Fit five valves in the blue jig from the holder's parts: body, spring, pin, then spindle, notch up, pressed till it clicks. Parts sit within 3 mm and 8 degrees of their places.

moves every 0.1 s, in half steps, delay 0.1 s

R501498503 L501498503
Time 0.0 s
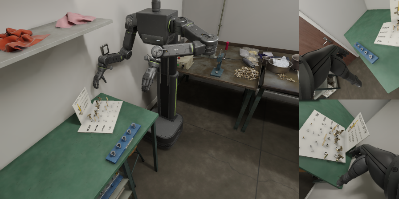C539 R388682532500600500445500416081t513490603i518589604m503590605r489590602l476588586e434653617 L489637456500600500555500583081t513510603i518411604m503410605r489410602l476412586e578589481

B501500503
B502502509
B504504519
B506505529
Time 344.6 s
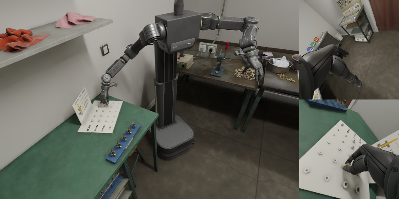C539 R402706499500600500476500403000t512529604i514545605m505537561r491534554l482533549e455629566 L645637469500600500456500590081t513510603i518411604m503410605r489410602l476412586e668589558

R499490502m500500497l500500498
R499482502
R499482502t501506499i501492498m500500498r500501498l500501498
hold
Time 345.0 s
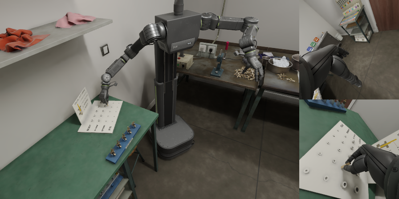C539 R402704500499600500476500403000t512530604i514546606m505537558r491534552l482533547e455628567 L645637469500600500456500590081t513510603i518411604m503410605r489410602l476412586e668589558

hold
hold
hold
R508480493
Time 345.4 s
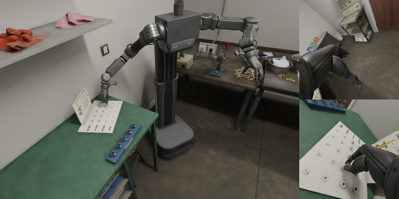C539 R402703500500600500475500403000t512530605i514545606m506537557r491534551l482534546e455628567 L645637469500600500456500590081t513510603i518411604m503410605r489410602l476412586e668589558

R520458481
R542442459498500499500
R564438437496500500500
R583444416
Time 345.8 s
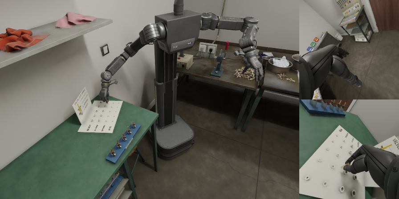C539 R408695493499600499476499403000t512530605i514545606m506537557r491534551l482534546e455625570 L645637469500600500456500590081t513510603i518411604m503410605r489410602l476412586e668589558

R593452406496500500500t503507498i501494498m500500499r500500499
R600460398496500500500e521542480
R601466397495500501500
R602470395493500500500
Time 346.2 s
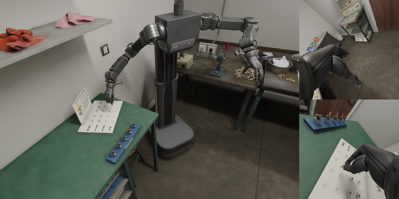C539 R424689477499600497476497403000t513530605i514546606m506537556r491534550l482534546e458630568 L645637469500600500456500590081t513510603i518411604m503410605r489410602l476412586e668589558

R602472395
R601476392502500497500
R600476389511500497500e487548407
R598480386516500496500e474542388
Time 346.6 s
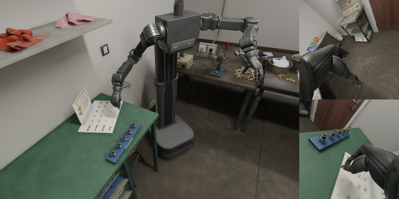C539 R438686462500600498476498403000t513530605i514546606m506537556r491534550l482534546e460640557 L645637469500600500456500590081t513510603i518411604m503410605r489410602l476412586e668589558

R598486386521500496500
R595498386522500494500
R590510395522500494500e487528359
R569524415525500493500e476508378
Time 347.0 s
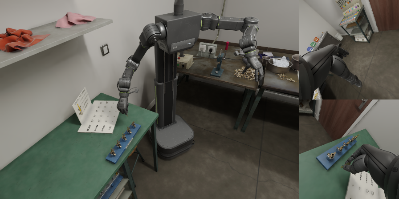C539 R453686444503599510476510403000t513530605i514546606m506537556r491534550l482534546e457646537 L645637468500600500456500590081t513510603i518411604m503410605r489410602l476412586e668589558

R545534443524500495500e468490403
R521528471518500497500e474486437
hold
R501506498
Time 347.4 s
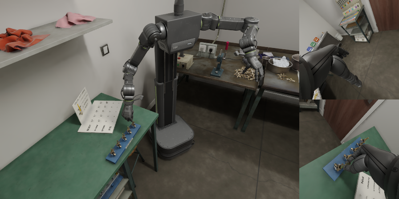C539 R459690437505598521476521405000t513530605i514546606m506537556r491534550l482534546e453645525 L645637468500600500456500590081t513510603i518411604m503410605r489410602l476412586e668589558

hold
hold
hold
hold
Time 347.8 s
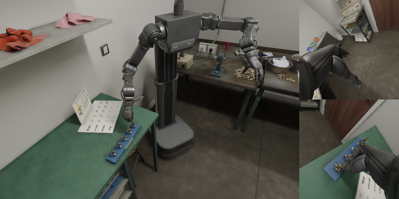C539 R459690436505598521476521405000t513530605i514546606m506537556r491534550l482534546e453644524 L645637468500600500456500590081t513510603i518411604m503410605r489410602l476412586e668589558

R500504500505500503500e492494486
R498508499510498503500e483488477
R498510499509498505500e479484476
R498508499e479484481
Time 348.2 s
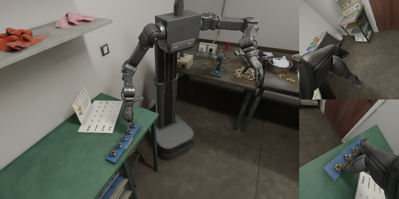C539 R459691436503597524477524406000t513530605i514546606m506537556r491534550l482534546e451643522 L645637468500600500456500590081t513510603i518411604m503410605r489410602l476412586e668589558

R498506499503500502500e480484486
R499504497499500502500e480482491
R500502504486500504500e481484517
R502500513471500506500
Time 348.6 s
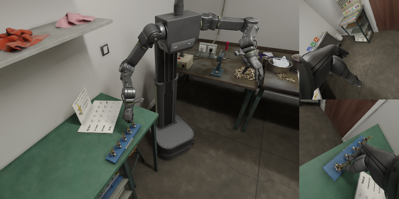C539 R459692436502597524476524406000t513530605i514546606m506537556r491534550l482534546e448640521 L645637468500600500456500590081t513510603i518411604m503410605r489410602l476412586e668589558

R505498519458500508500
R505498524455500511500
R505502519463500509500
R502508513
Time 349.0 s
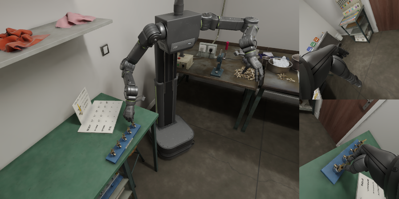C539 R459692438497600503476502403000t513530605i514546606m506537556r491534550l482534546e450642533 L645637469500600500456500590081t513510603i518411604m503410605r489410602l476412586e668589558

R500514507486500504500
R500516504
R500516504495500501500
R500512504
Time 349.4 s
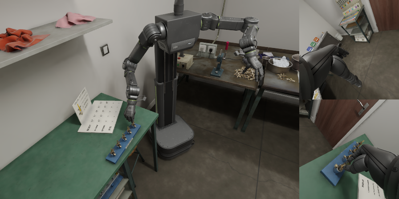C539 R460695438495600497476496403000t513530605i514546606m506537556r491534550l482534546e453643536 L645637468500600500456500590081t513510603i518411604m503410605r489410602l476412586e668589558

hold
hold
hold
Rt501507498
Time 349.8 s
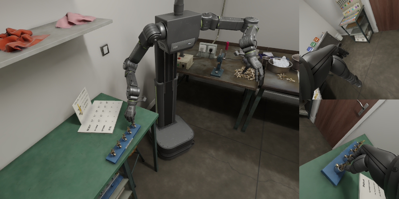C539 R460696438495600496476495403000t513530605i514546606m506537556r491534550l482534546e453643536 L645637468500600500456500590081t513510603i518411604m503410605r489410602l476412586e668589558

Rt500503499i500497499
Rt500499500i500501500
hold
Rt500498500i500502500
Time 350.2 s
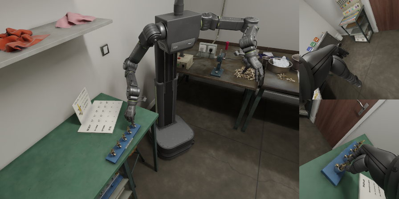C539 R460696438495600496476495403001t513529605i514547606m506537556r491534550l482534546e453643536 L645637468500600500456500590081t513510603i518411604m503410605r489410602l476412586e668589558

Rt501498500i500502500
Rt501497500i500503500
Rt500494500i499508500m500500502r500500502l500500501
Rt499496499i499507499m500500504r500500503l500500502
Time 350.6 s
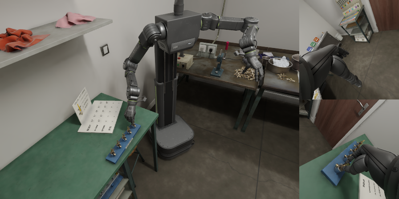C539 R460696438495600496476495403005t514526605i514551606m506537557r492534551l482534546e453643536 L645637468500600500456500590081t513510603i518411604m503410605r489410602l476412586e668589558

Rt499498499i499504499m500500504
Rt499500500m500499503
Rm500500502r500500502l500500501
Rl500500501
R499490502
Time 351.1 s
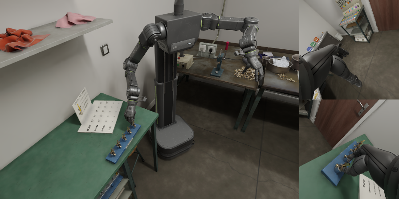C539 R460696438495600496476495403009t512523605i513555605m506536562r492534554l481534548e453643536 L645637468500600500456500590081t513510603i518411604m503410605r489410602l476412586e668589558

R499476502r500500501l501500501
R498462499501500498500
R498456492503500495500
R496466484504500493500l500499501
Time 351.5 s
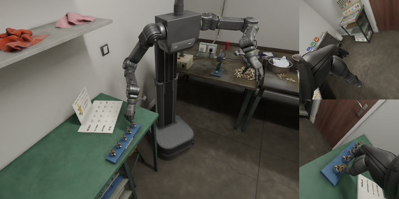C539 R460691438496600496476495403009t512524605i513555605m506536562r492534555l482534549e452642536 L645637468500600500456500590081t513510603i518411604m503410605r489410602l476412586e668589558

R494488478507500492500
R493506480507500492500
R495516488
R496518495
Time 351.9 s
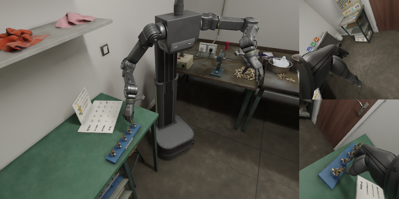C539 R459691435500600500475500403009t512524605i513555605m506536562r492534555l482533550e450641532 L645637468500600500456500590081t513510603i518411604m503410605r489410602l476412586e668589558

R497518501
R498520503
R498524503
R496524502
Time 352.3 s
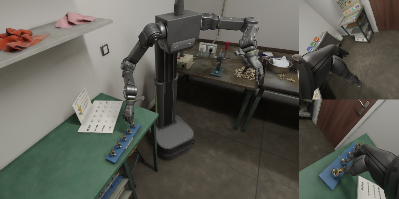C539 R459691435500600500476500403006t513527604i513555605m506536562r492534555l482533550e450642531 L645637469500600500456500590081t513510603i518411604m503410605r489410602l476412586e668589558

Rt499496501
Rt499495501
Rt499494502
R496516500t498493502
R496508500t498493502
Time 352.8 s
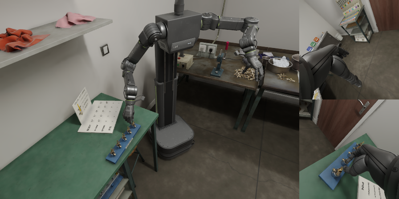C539 R459691435501600500476500403006t514527603i513555605m506536562r492534555l482533550e450642531 L645637469500600500456500590081t513510603i518411604m503410605r489410602l476412586e668589558

R496496500t498492502
R497486501t498492502
R499484502
R500484504t499499500
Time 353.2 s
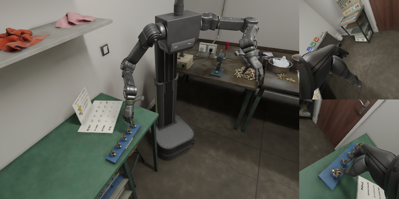C539 R459690434500600500475501403013t512520605i513555605m506536562r492534555l482533550e449641531 L645637468500600500456500590081t513510603i518411604m503410605r489410602l476412586e668589558

Rt501503499
R500494504t501504499
hold
Rt500502500
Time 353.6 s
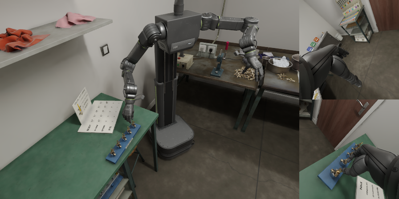C539 R459689435500600500475500403010t513523604i513555605m506536562r492534555l482533550e449641531 L645637469500600500456500590081t513510603i518411604m503410605r489410602l476412586e668589558

hold
hold
R495478504500496500500t500496500i500504500e481484501
R487458511500490500500t500491500i500510500
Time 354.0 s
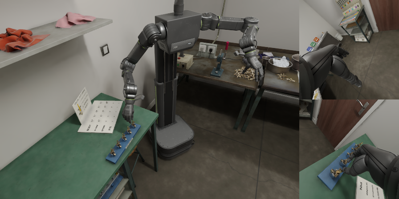C539 R459688435500600500476500403010t512523605i513555605m506537562r492534555l482533550e449641531 L645637468500600500456500590081t513510603i518411604m503410605r489410602l476412586e668589558

R459444527500484500500t500487500i500513500
R432442546500478500500
R410448561500476500500
R402456566500476500500t500498500e455422566
